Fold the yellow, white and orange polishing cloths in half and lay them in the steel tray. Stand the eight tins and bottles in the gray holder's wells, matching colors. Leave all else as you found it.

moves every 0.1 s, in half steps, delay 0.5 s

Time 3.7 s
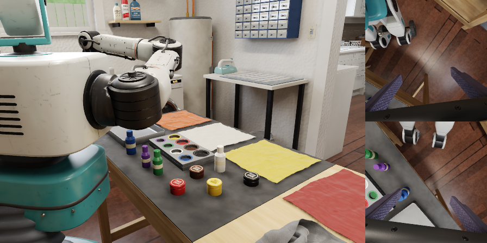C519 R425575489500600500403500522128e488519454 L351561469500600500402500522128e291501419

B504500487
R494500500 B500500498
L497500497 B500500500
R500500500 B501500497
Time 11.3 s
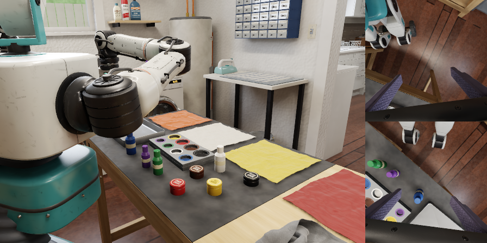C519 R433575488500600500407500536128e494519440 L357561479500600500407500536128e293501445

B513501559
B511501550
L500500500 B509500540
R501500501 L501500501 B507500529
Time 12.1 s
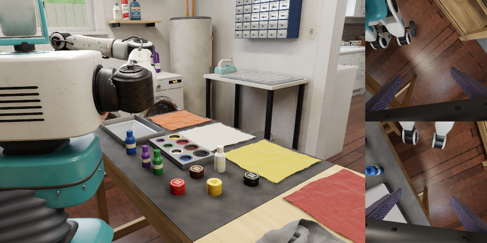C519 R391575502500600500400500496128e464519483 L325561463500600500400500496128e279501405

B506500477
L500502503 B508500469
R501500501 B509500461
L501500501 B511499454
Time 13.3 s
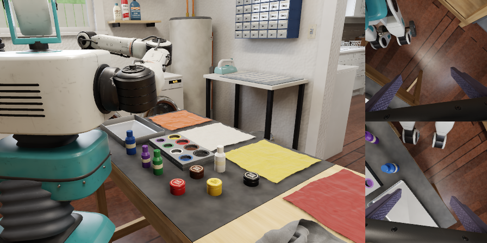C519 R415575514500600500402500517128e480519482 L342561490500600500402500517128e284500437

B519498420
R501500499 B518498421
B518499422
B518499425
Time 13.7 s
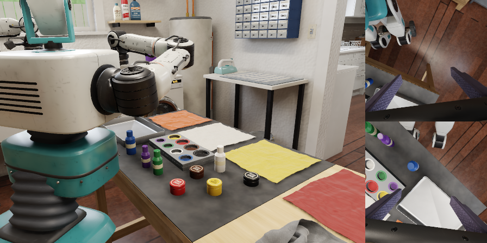C519 R442575517500600500408500540128e498519472 L366561511500600500408500539128e297500472

B517499429
B516499433
B515499437
B513499443
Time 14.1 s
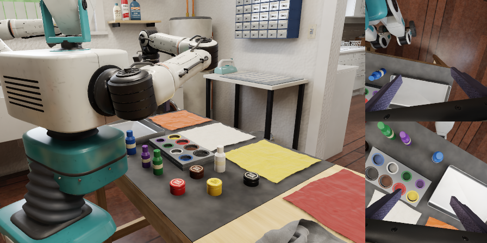C519 R472575514500600500421500561128e515519456 L397561527500600500421500561128e320500506

R499500501 B512499450
B510500457
L497500500 B508500464
L497500500 B506500472
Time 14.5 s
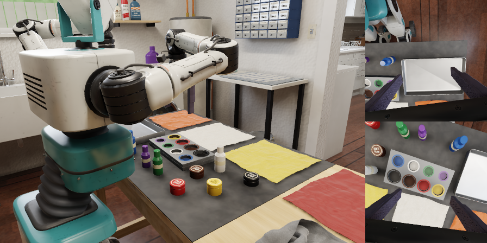C519 R497575505500600500436500577128e526519439 L426561534500600500436500577128e348500531

B505500481
B503500490
R499500501 L497500500
L497500500
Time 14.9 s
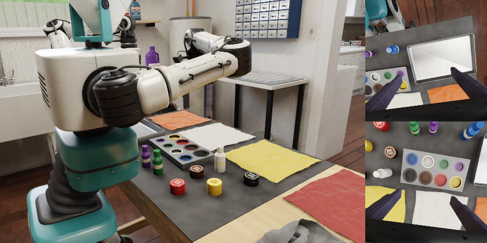C519 R512575496500600500448500585128e531519426 L446561535500600500448500585128e370500545

hold
hold
R511502494500506500497
R522504488501514501491
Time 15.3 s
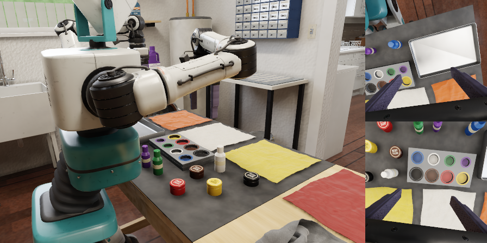C519 R517575493500600500453500588128e533519420 L453561535500600500452500588128e380500550

R535508481500520503500
R545510477500526503492
R549510475500530503500
R549510475500528503494
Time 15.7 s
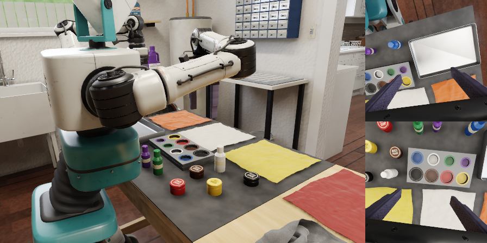C519 R517575493500600500453500588128e533519420 L453561535500600500452500588128e379500550

R549510475501528501500
R549510475501530501494
R548508474500528503500
R549508475500528503494
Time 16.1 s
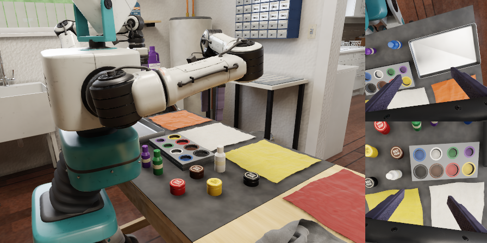C519 R526577488498600501469499595112e536520415 L453561535500600500452500588128e379501550

R549510475500528503500
R548510476500528503494
R548510476501530501500
R549510475500530500494
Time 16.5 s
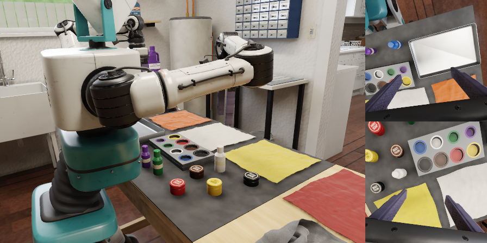C519 R537579483496600502491498600100e540522408 L453561535500600500452500588128e379501550

R549508475500528503500
R549508475500528503494
R548510476501528501500
R549510475501528501493
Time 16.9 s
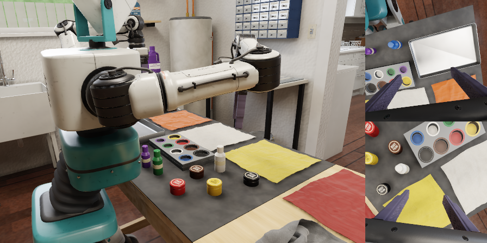C519 R547581478495600503513498599088e542524402 L453561535500600500452500588128e379501550

R549510475500528503500
R549510475500528503494
R548510476500528503500
R549508475500528500494
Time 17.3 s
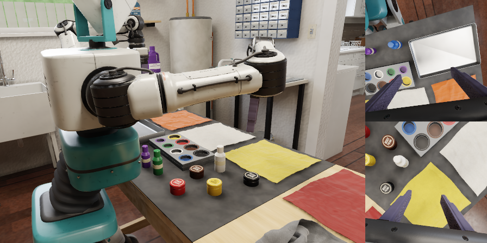C519 R559583472494600505535498594076e543525398 L453561535500600500452500588128e379501550

R549508475500530500500
R549510475501530501494
R549510475500528503500
R548508476500526503497
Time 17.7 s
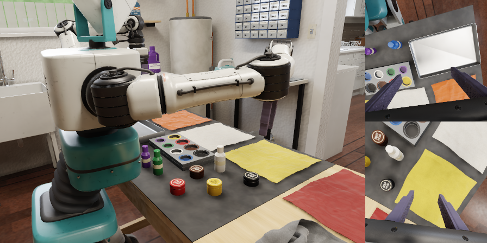C519 R570585467493599507555499584063e544527394 L453561535500600500452500588128e379501550

R539508482500522500500
R527506487500516500500
R513502493500508500500
R504500499
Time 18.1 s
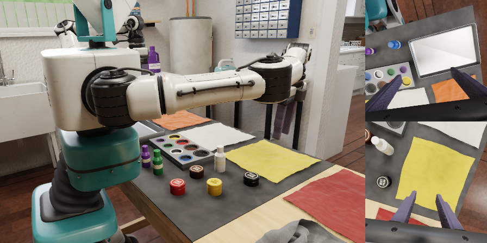C519 R582587460492599509574500567051e544528393 L453561535500600500452500588128e379501550

hold
hold
hold
L501500501499498499500
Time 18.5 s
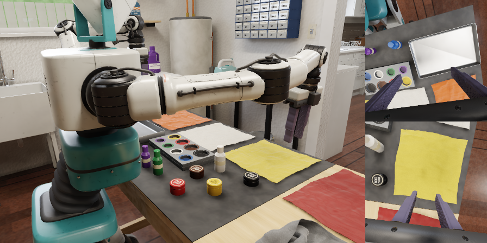C519 R588589457493599510582500557048e544529394 L453561535500600500452500588128e379501550

L503498503497494497500
L507498504494490494500
L513498507489486492500
L516498510486480489500e487530507
L519498512481474488500e485536507
L524498512477470486500e487546510
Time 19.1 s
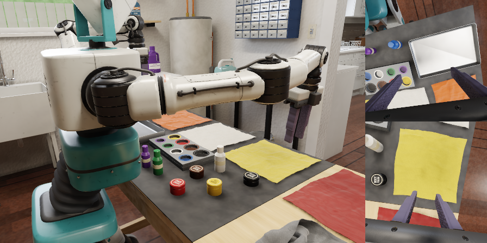C519 R588589458493599510582500557048e544529394 L453561535500600500452501588128e379501550

L531500514473468485500e495556514
L536500515470466485500e496564516
L540502516466464486500e499570516
L547504512462464488500e513576518
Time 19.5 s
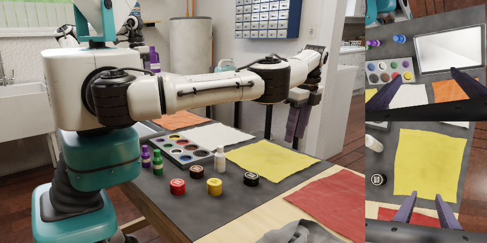C519 R588589458493599510582500557048e544529394 L456560537509599491441513580128e376508552

L555504509457466489500e522580518
L562506505455468492500e534580519
L572508497450472497500e550578517
L583508489450476500500e565576516
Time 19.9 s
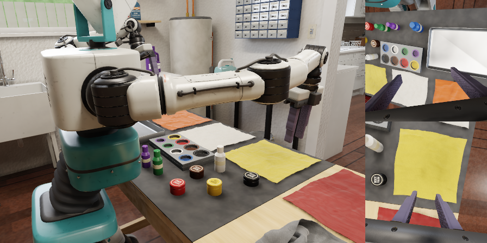C519 R588589458493599510582500557048e544529394 L462560540522594475427533560128e375518554

L590508479451480505500e579568513
L597506466454484511500e589556508
L604504450458490515500e602546504
L608502437461494521500e609530499
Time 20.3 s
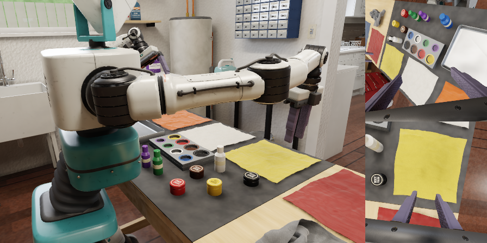C519 R588589458493599510582500557048e544529394 L474561542539580454419553525128e380536558

L608500429466496523500e617516494
L605512426478496529500e617506485
L599540429491496536500e616500475
L594558432502494541500e611490468
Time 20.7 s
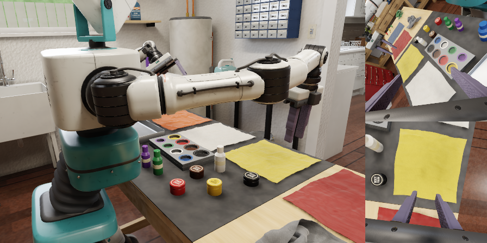C519 R588588458493599510582500557048e544529394 L494562537545560433416553491128e398552561

L584564433511492541500
L577560435519490538500
L568556438525490535500
L558552445527490532500
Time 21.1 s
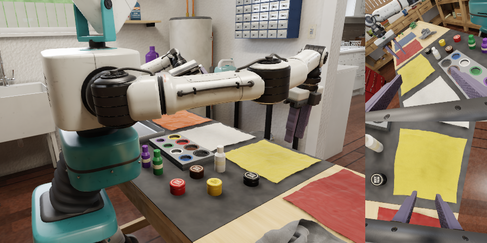C519 R588589458493599510582500557048e544529394 L518564522536549421408531477128e424556560

L552546455530488526500
L546536464534486522500e563456447
L541528472536486518500e558452445
L538520481534486514500
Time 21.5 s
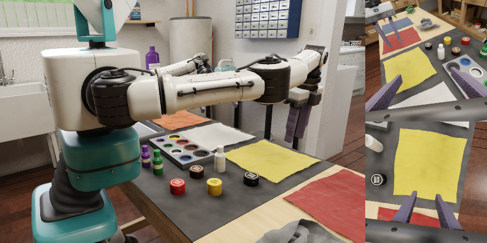C519 R588589458493599510582500557048e544529394 L537577507522563425404502474128e450553551

L534514488534486511500
L530506495533486506500
L525500500528488502500
L521496501524490501500
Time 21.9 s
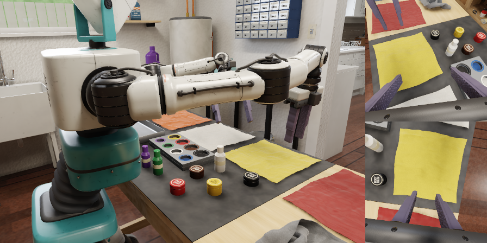C519 R588589458493599510582500557048e544529394 L549587496511582443407488464128e468544538

L518494501521490501500
L516494501517492500500
L511496503513494498500
L506496503507496498500
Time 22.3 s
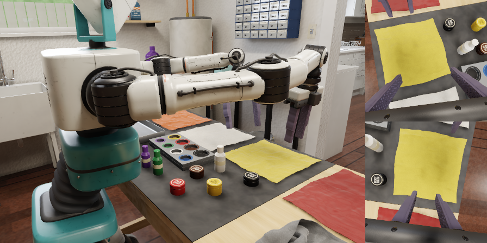C519 R588589458493599510582500557048e544529394 L557590493507594467413490452128e478536525

hold
hold
hold
R500510500 L501510501500500500488
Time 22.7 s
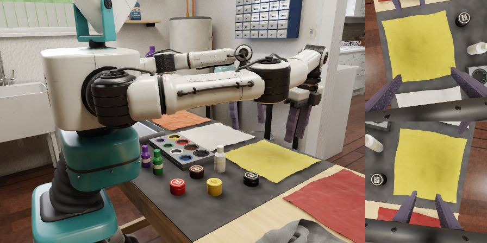C519 R588589457493599510582500557048e544529394 L561589494508598483417498444128e482531517

R501520499 L501520501501500501465
R501530499 L501530501
R501538499499502499500 L503538503501500501460
R501542499 L501542504501500501464
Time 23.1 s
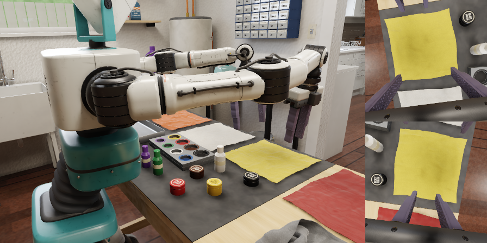C519 R588589458493599510582500557048e544529394 L562588494509599487418500443128e482530517

R501542499 L500542503501500499460
R501542499 L501542501501502499500
R500542500499500499500 L501542501
R501542501 L500542500
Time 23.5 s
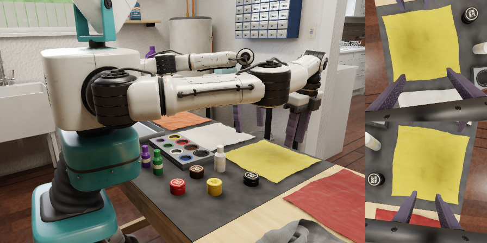C519 R589594457493599510582500557048e544531394 L562594494508599488418500443096e483532516

R500540500 L500542500
R500532500 L500532500
R500524500 L500522500
L500510500
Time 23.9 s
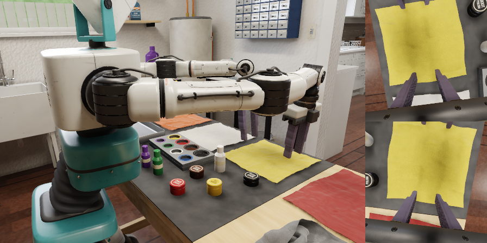C519 R589603457494599509583500556048e544535394 L562603495508599489417500444048e483537515

R500502500 L500504500
hold
hold
hold
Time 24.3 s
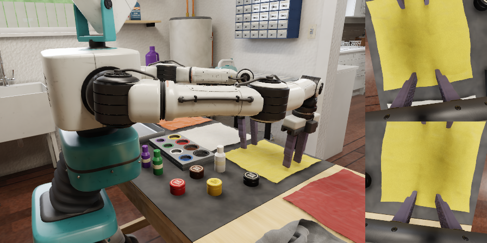C519 R589611457494599508583500556048e544539394 L562611495508599488417500444048e483541515

R500502500 L500502500
R499504501 L501504499
R499506501 L501504499
R500508500 L500504500
L500504500
R500504500
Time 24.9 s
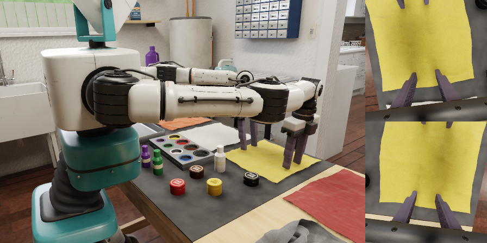C519 R589612457494599509583500556048e544540394 L562612495508599489417500444048e483542515

R499504501 L500502500
R499506501 L500504500
R500506500 L500504500
R500506500 L500504500
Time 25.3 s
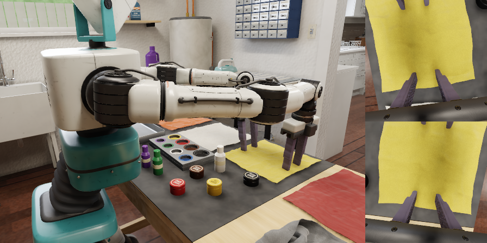C519 R589614457494599509583500556048e544540395 L562613495508599489417500444048e483542514

L500504500
L501504499
L501504499
hold
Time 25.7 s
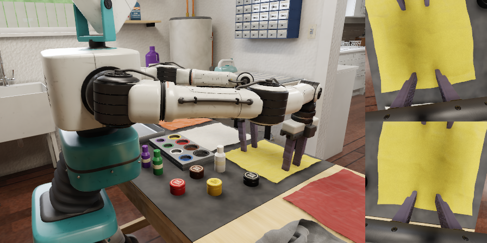C519 R589614457494599509583500556048e544541395 L562614495508599489417500444048e483543514

hold
R501508501 L501504499
hold
R500506500500500500494 L501506499500500500494
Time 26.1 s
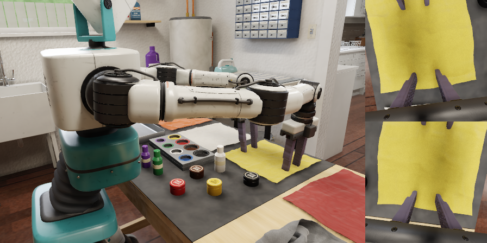C519 R589615457494599508583500557048e544541395 L562614495508599489417500444048e483543514

hold
R500508500
hold
hold
hold
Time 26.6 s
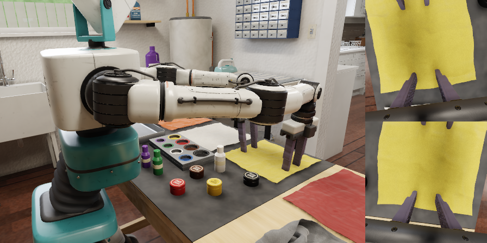C519 R589615457494599508583500556048e544541395 L562614495508599489417500444048e483543513

R501506501501500501496 L503508500500500500496
hold
R501508501500500500500 L501506501
hold
R500508500500500500495 L501508501500500500496
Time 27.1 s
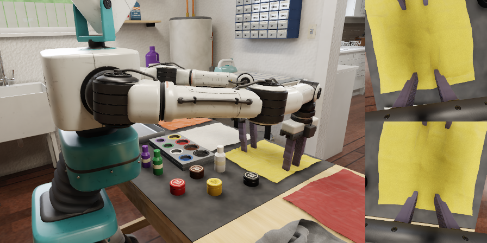C519 R588615457494599508582500557043e544541395 L562614495508599489417500444042e483543513

hold
hold
hold
R501508501500500500496 L501506501500498500495
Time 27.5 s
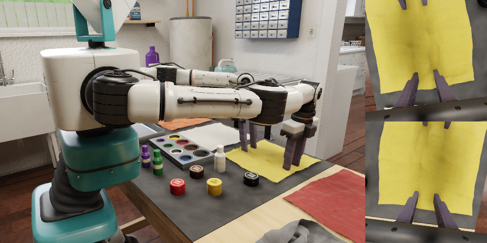C519 R589615457494599509583500556039e544541395 L562614495508599489417500444039e483543513

hold
L503508503500500500500
hold
R501508501501500501495 L501508501500500500496
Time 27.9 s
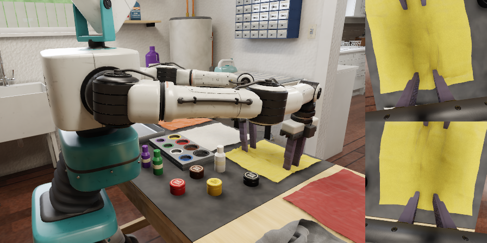C519 R588615457494599508583500556034e544541395 L562614494508599489417500444035e483543513

hold
R501510501
hold
R501508501500500500496 L501508501500500500495
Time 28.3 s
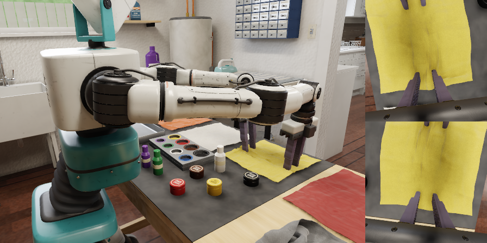C519 R588615457494600508583500556031e544541395 L562614494508599489418500443031e483543513

hold
hold
hold
R500508500500500500495 L503508503500500500496
hold
